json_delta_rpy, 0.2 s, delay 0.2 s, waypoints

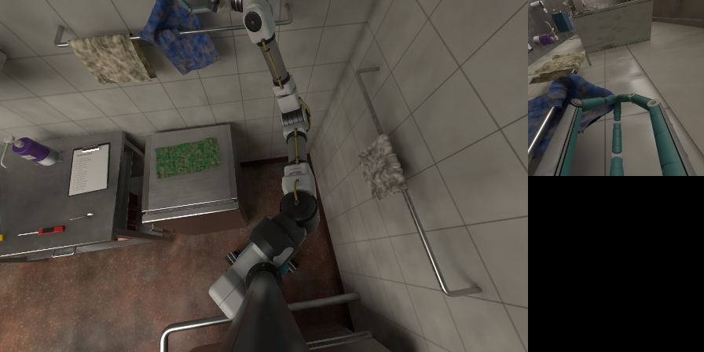R 741 -384 801, 88 48 2, 31 -58 75, 0, tips 0 -3 201, 5 3 201, -5 6 201. Base. Camera 16 -51 1174, 25 -25 -93, -71 -70 0

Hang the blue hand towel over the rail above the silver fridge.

{"arm": {"position": {"x": -40.6, "y": 15.6, "z": -68.4}, "rotation": {"roll": 1.4, "pitch": -0.7, "yaw": 0.2}, "grip": 0.08, "thumb": {"thumb_x": 0.0, "thumb_y": 15.9, "thumb_z": -6.3}, "index": {"index_x": -17.4, "index_y": -10.5, "index_z": -7.7}, "middle": {"middle_x": 18.1, "middle_y": -12.9, "middle_z": -8.6}}, "base": {"forward": 0.0, "left": -0.3, "turn_left": 0.0}}
